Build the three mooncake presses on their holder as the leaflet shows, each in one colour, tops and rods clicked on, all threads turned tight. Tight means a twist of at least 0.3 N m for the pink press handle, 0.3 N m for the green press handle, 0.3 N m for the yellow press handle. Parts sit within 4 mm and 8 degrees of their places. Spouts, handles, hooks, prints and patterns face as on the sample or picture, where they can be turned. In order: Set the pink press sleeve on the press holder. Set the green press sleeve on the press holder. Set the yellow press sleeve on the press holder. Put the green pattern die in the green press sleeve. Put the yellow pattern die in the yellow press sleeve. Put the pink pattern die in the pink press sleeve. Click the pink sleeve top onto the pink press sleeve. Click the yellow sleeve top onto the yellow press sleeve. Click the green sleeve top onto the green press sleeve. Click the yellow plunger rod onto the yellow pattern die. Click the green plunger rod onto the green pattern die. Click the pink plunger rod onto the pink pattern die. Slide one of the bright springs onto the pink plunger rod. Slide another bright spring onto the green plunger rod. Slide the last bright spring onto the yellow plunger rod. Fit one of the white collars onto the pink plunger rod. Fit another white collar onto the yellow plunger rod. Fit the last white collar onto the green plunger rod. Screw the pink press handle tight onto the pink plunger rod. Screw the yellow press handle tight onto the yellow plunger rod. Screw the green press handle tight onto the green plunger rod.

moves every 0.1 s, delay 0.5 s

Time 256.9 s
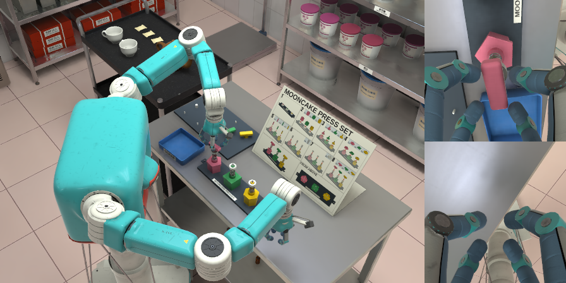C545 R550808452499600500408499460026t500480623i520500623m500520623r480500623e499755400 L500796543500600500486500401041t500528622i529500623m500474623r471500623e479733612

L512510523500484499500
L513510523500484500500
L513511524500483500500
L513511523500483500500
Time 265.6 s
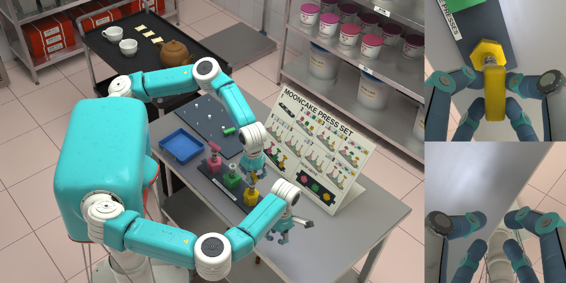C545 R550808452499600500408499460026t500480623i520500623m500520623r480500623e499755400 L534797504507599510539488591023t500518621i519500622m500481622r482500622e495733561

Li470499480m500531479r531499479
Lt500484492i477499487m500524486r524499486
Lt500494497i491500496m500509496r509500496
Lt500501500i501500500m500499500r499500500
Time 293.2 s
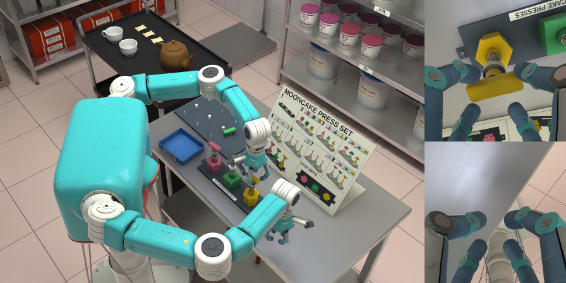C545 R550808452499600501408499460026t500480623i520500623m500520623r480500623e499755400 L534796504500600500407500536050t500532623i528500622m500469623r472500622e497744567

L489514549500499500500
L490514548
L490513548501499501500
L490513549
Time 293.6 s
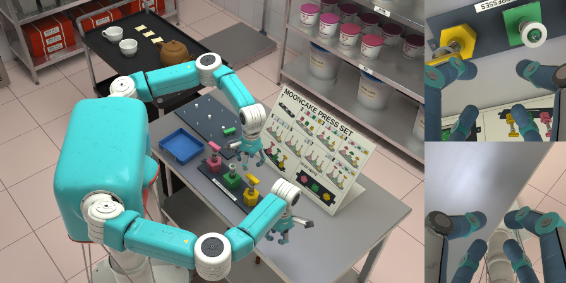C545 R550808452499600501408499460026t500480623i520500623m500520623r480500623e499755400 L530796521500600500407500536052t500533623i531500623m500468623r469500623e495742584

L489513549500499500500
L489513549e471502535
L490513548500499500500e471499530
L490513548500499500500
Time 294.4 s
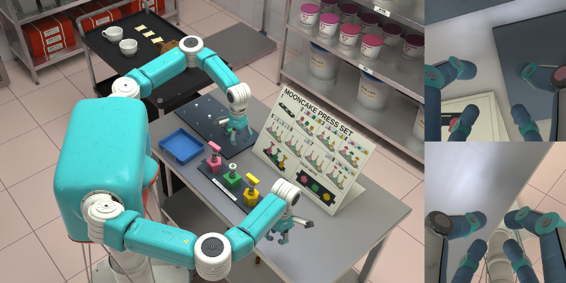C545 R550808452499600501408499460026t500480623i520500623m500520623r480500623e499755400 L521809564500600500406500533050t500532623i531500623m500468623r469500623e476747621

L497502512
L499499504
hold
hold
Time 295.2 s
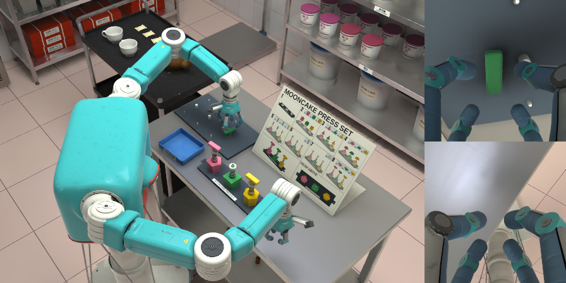C545 R550808452499600500408499460026t500480623i520500623m500520623r480500623e499755400 L515817592500600500405500532050t500532623i531500623m500468623r469500623e458748634

L499509500
hold
hold
hold
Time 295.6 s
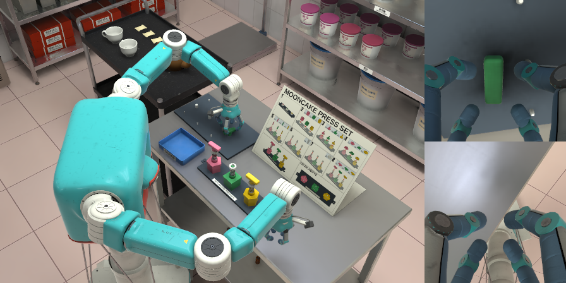C545 R550808452499600500408499460026t500480623i520500623m500520623r480500623e499755400 L515823592500600500405500531050t500532623i531500623m500468623r469500623e459750634

L498498499
hold
L499498499
hold
hold
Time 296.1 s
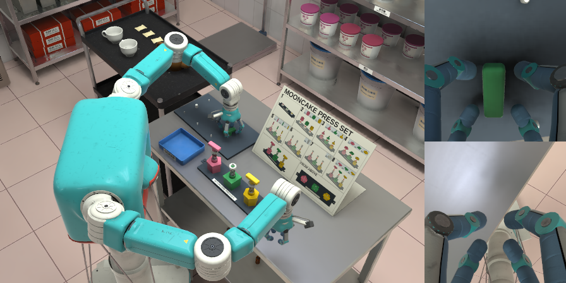C545 R550808452499600500408499460026t500480623i520500623m500520623r480500623e499755400 L516827592500600500405500531050t500532623i531500623m500468623r469500623e460752634

hold
Lt500493500i492500500m500508500r508500500
Lt500489500i488500500m500512500r512500500
Lt500489500i488500500m500512500r512500500
Lt500497499i495500498m500505498r506500498
Lt500487494i480500490m500520490r521500490
Lt500477487i468500479m500532479r532500478
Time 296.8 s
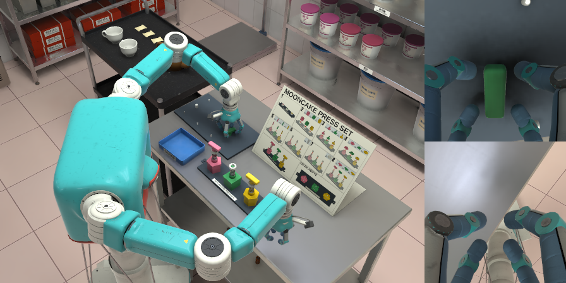C545 R550808452499600500408499460026t500480623i520500623m500520623r480500623e499755400 L515826591500600500405500531050t500532623i531500623m500468623r469500623e460752634

Lt500471482i462500471m500538471r538500470
Lt500472481i463500470m500538470r538500468
L499494500500499500500i464500471m500536471r537500469
L499485500500498500500t500474483i465500473m500535473r536500472
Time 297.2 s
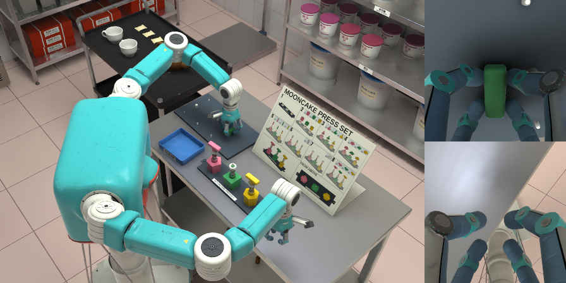C545 R550808452499600500408499460026t500480623i520500623m500520623r480500623e499755400 L515826591500600500405500531030t500522623i521500623m500478623r479500623e460752634

L500478497500493499500t500475483i466500474m500535474
L502476492500487500500
L506479484500484500500t500476484i466500475m500534475r535500473
L509483476500483500500e517494488
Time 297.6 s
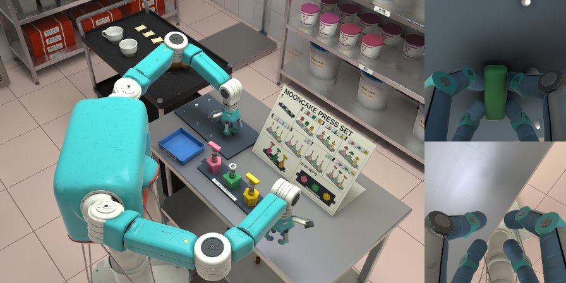C545 R550808452499600500408499460026t500480623i520500623m500520623r480500623e499755400 L515826591500600500405500531023t500518621i517500621m500482621r482500621e460752634

L509486472500482500500
L506486470500481500500
L502487469500482500500
L499487468500482500500
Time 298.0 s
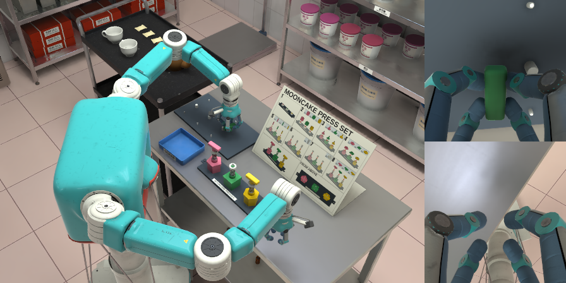C545 R550808452499600500408499460026t500480623i520500623m500520623r480500623e499755400 L516819590500600500402500520023t500518621i517500621m500482621r482500621e460749633

L496487468500482500500
L496486468500482500500i467500476m500534476r534500474
L496486469500481500500
L496487469500481500500
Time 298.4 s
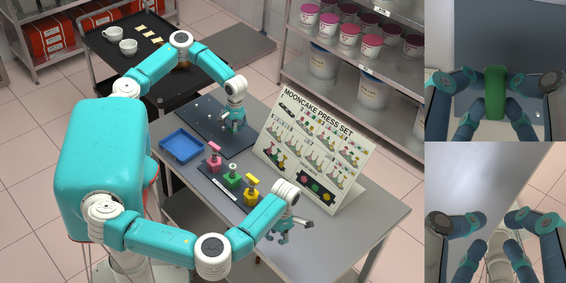C545 R550808452499600500408499460026t500480623i520500623m500520623r480500623e499755400 L520813578500600500400500493023t500518621i517500621m500482621r482500621e468748628

L496487468500482500500
L497487468500482500500e514491480
L497486468500481500500
L496486468500481500500
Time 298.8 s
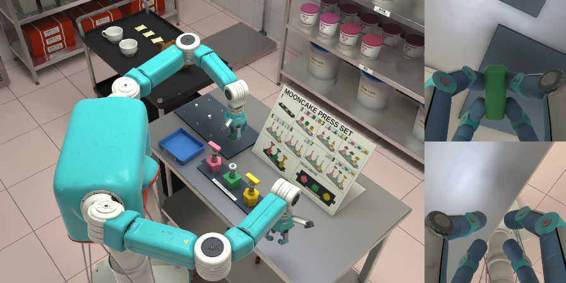C545 R550808452499600500408499460026t500480623i520500623m500520623r480500623e499755400 L519807564500600500406500466023t500518621i517500621m500482621r482500621e475746621

L496487468500482500500
L496487469500482500500
L496487469500482500500
L497487469500482500500
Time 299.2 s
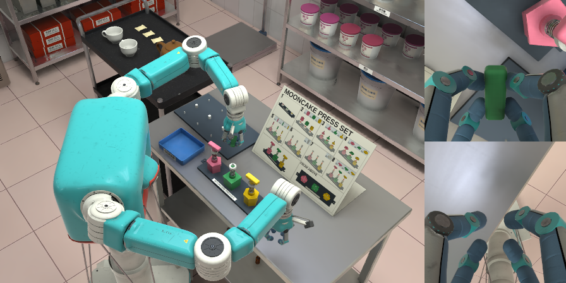C545 R550808452499600500408499460026t500480623i520500623m500520623r480500623e499755400 L518802550500600500419500441023t500518621i517500621m500482621r482500621e482743612

L497489473500485500500
L497491480500489499500
L498494489500493499500
L498497496499497500500
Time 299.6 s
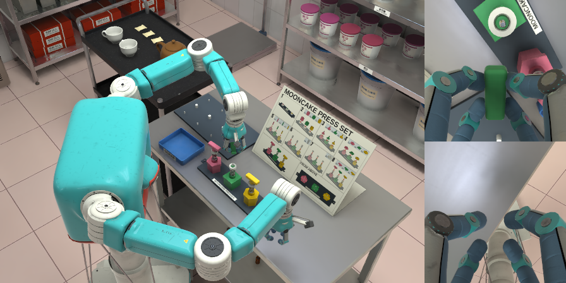C545 R550808452499600500408499460026t500480623i520500623m500520623r480500623e499755400 L517797536500600500439500421023t500518621i517500621m500482621r482500621e488740602

hold
L499498500500500500500
hold
L500503500i468501477m500533476r534501475
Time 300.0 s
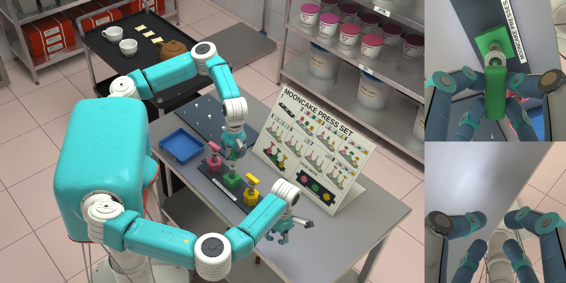C545 R550808452499600500408499460026t500480623i520500623m500520623r480500623e499755400 L517793525500600500456500410023t500518621i517500621m500482621r482500621e492737592

L501511501499500500500
L501515501
L501512501
L499509500
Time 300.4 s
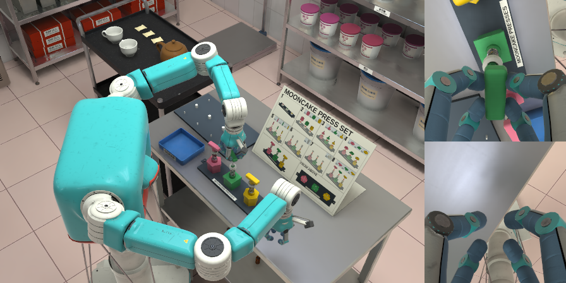C545 R550808452499600500408499460026t500480623i520500623m500520623r480500623e499755400 L516792523500600500461500408023t500518621i517500621m500482621r482500621e492737591

L499509500
L499506500
L499502500
L499501500500499500500
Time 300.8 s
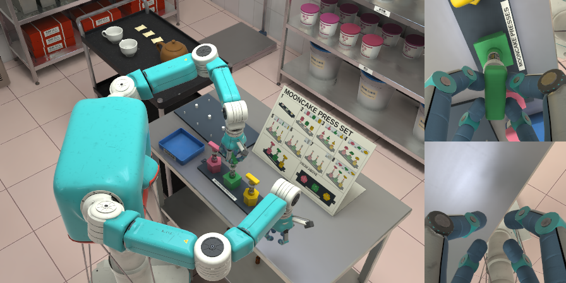C545 R550808452499600500408499460026t500480623i520500623m500520623r480500623e499755400 L517796523500600499461499408023t500518621i517500621m500482621r482500621e492739592

hold
hold
Lt500487493i481501491m500519490r520501490
Lt500501500i499500500m500501500r501500500
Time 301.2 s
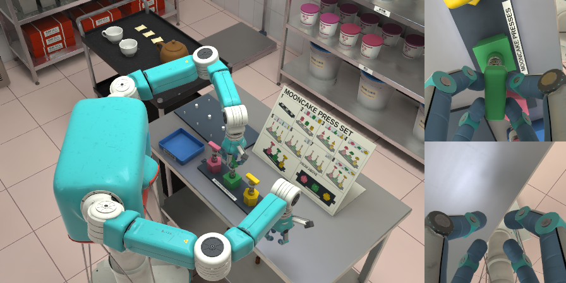C545 R550808452499600500408499460026t500480623i520500623m500520623r480500623e499755400 L517800523500600499461499408023t500518621i518500621m500482621r482500621e493741592

Lt500501500i501500500m500499500r499500500
Lt500502500i502500500m500498500r498500500
L499501500t500503500i503500500m500497500r497500500
Lt500503500i503500500m500497500r497500500
Lt500503500i503500500m500497500r497500500
hold
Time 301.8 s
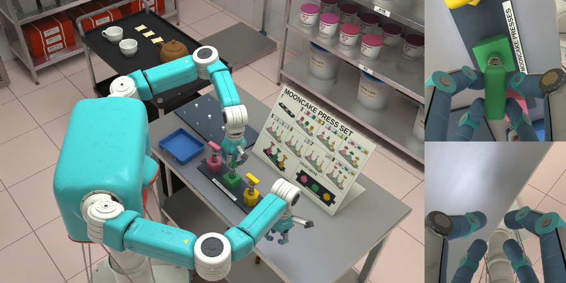C545 R550808452499600500408500460026t500480623i520500623m500520623r480500623e499755400 L517800523500600499461499408026t500520621i519500622m500481622r481500622e493741592

Li502500500m500498500r498500500
Lt500502501i503500501m500497501r497500501
L499497500500503499500t500502501i504500501m500497501r497500501
L499495500501509499500t500503501m500497501r497500501
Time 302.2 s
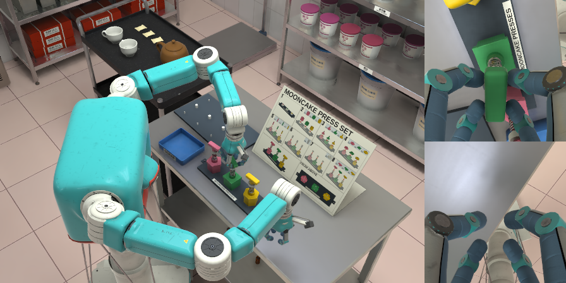C545 R550808452499600500408499460026t500480623i520500623m500520623r480500623e499755400 L517801523500600499461499408032t500523621i522500622m500478622r478500622e493742592

L499495500501514500500t500502501i503500501
L499496500501518500500
L499498500500526500500r499500500e500500500
L499499500500536500500r499500500
L499499500500542500500
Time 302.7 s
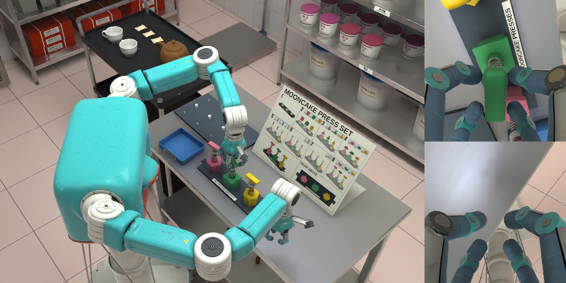C545 R550808452499600500408499460026t500480623i520500623m500520623r480500623e499755400 L517801523500600499460499408038t500526622i525500622m500475622r475500623e493742592

L499499500500545500500
L500499500500546500500
L500499500500545500500
L499499500500545500500e500502501
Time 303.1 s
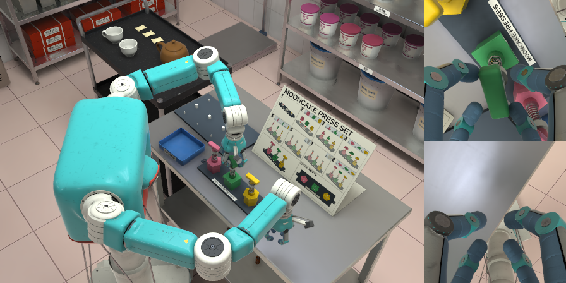C545 R550808452499600500408499460026t500480623i520500623m500520623r480500623e499755400 L517800523500600500435500424041t500528623i528500623m500473623r473500623e493741591

L499499500500545500500
L499498500500545500500i501500500
L500499500500545500500
L500499499500540500500
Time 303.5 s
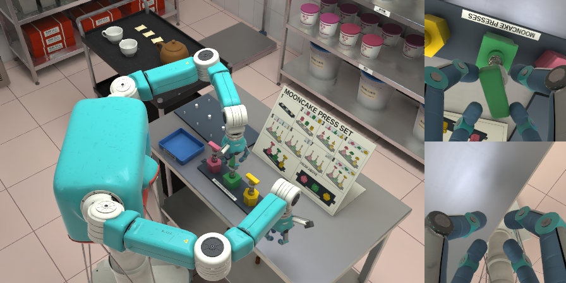C545 R550808452499600500408499460026t500480623i520500623m500520623r480500623e499755400 L517800523500600500401500489041t500528623i528500623m500473623r472500623e493744591

L499499499500531500500r499500500
L499497500
L499493500500498500500
L499489500500488500500i499500500
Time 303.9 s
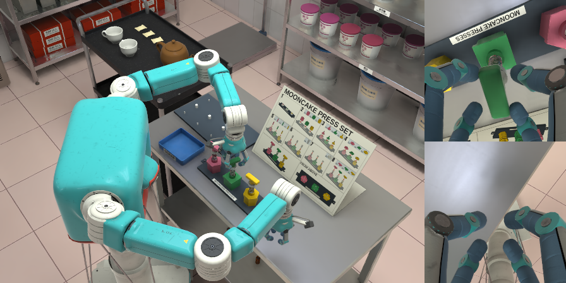C545 R550808452499600500408499460026t500480623i520500623m500520623r480500623e499755400 L517799523500600500416500554041t500528623i528500623m500473623r472500623e493745592

L499485500500484500500r501500500
L499487501500481500500m500499500
L499493501500478500500
L499497500500470500500e499493499
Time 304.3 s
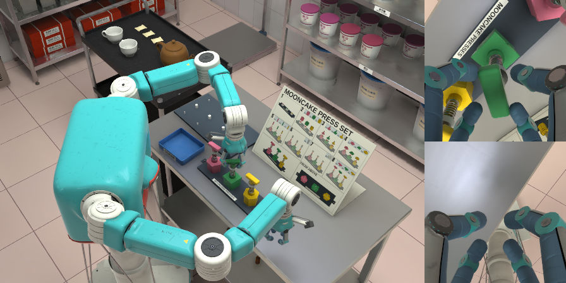C545 R550808452499600500408499460026t500480623i520500623m500520623r480500623e499755400 L517799523500600500439500579041t500528623i529500623m500473623r471500623e494746591

L499499500500459500500
L498499500500452500500
L498499500501449500500
L499498500501448499500
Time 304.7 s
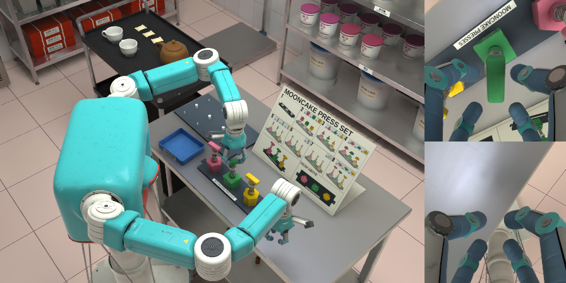C545 R550808452499600500408499460026t500480623i520500623m500520623r480500623e499755400 L517794523500600500421500561042t500528623i528500623m500473623r472500623e493743591

L499498500500448499500
L498499500500448500500
L498499500500448500500e498492500
L498498500500448499500
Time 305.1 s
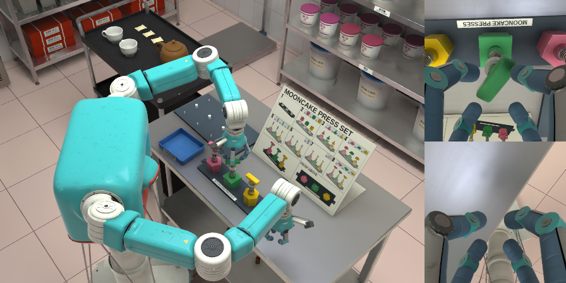C545 R550808452499600500408499460026t500480623i520500623m500520623r480500623e499755400 L517794523500600500400500502042t500528623i528500623m500472623r472500623e493741591

L499498500500447499500
L499499500500448500500
L499499499500448500500
L499499499500448500500
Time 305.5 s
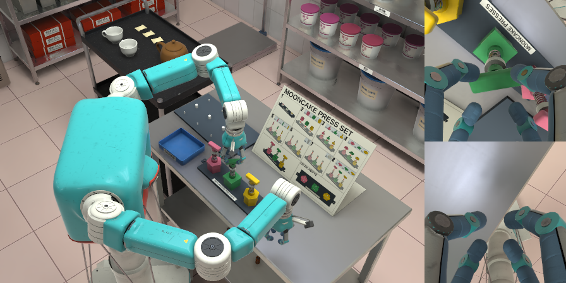C545 R550808452499600500408499460026t500480623i520500623m500520623r480500623e499755400 L517794523500600500428500431042t500528623i528500623m500472623r472500623e492739591

L498498500500448500500e497489498
L499498500500448499500
L499499499500448499500
L499499499500448500500
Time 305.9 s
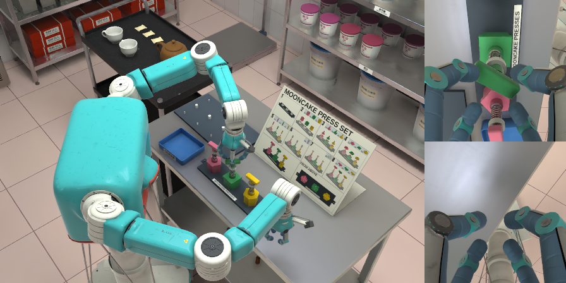C545 R550808452499600500408499460026t500480623i520500623m500520623r480500623e499755400 L517794523500600500499500400042t500528623i528500623m500472623r472500623e492735591

L499498500500448500500
L499499499500448500500
L499499499500448500500
L500498500500448500500
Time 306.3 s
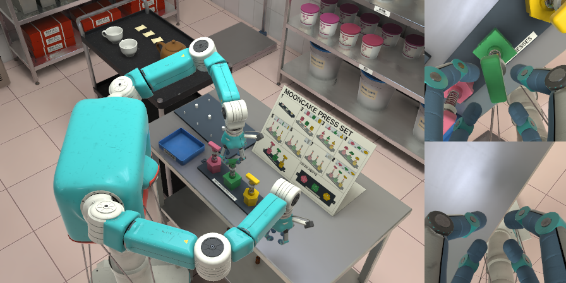C545 R550808452499600500408499460026t500480623i520500623m500520623r480500623e499755400 L517794523501600500570500429042t500528623i528500623m500472623r472500623e490731590

L500498500500448500500
L499499500500455500500
L499499500500465500500
L499498500500478500500
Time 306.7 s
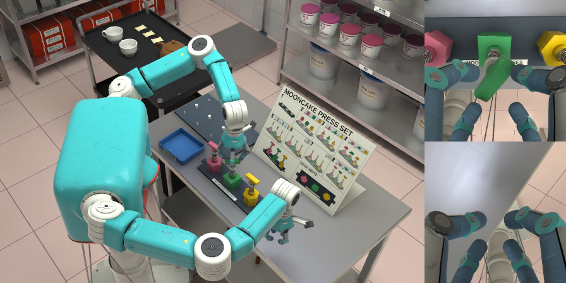C545 R550808452499600500408499460026t500480623i520500623m500520623r480500623e499755400 L517794523500600500600500500042t500528623i528500623m500472623r472500623e490728589

L499498500500491500500e499495497
L499499500
hold
hold
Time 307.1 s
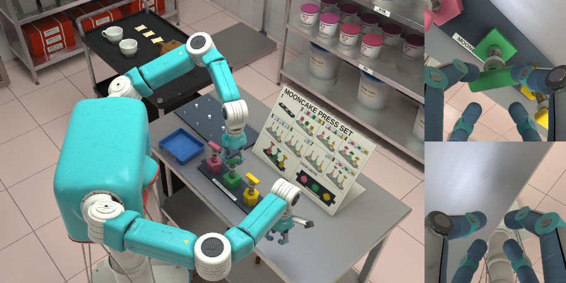C545 R550808452499600500408499460026t500480623i520500623m500520623r480500623e499755400 L517794523500600500576500565042t500528623i528500623m500472623r472500623e489725588

L499505501501499500500
L499511501
L499511501500499500500
L499509501500501500500
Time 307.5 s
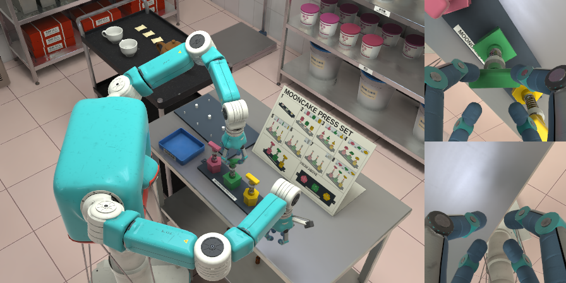C545 R550808452499600501408500460026t500480623i520500623m500520623r480500623e499755400 L517794523500600500566500575042t500528623i528500623m500472623r472500623e488723587

L499504500500510500500
L499500500500521500500
L499499500500533500500
L499499500500543500500
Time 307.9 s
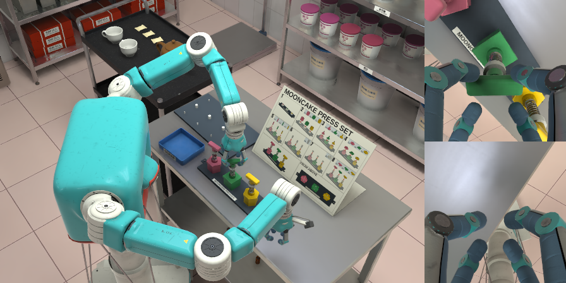C545 R550808452499600500408499460026t500480623i520500623m500520623r480500623e499755400 L517798523500600501565500576042t500528623i528500623m500472623r472500623e489724587

L498498500500549500500t500501500
L498499500499550500500
L499499500499550500500m500500501
L499499501500550500500e501505502
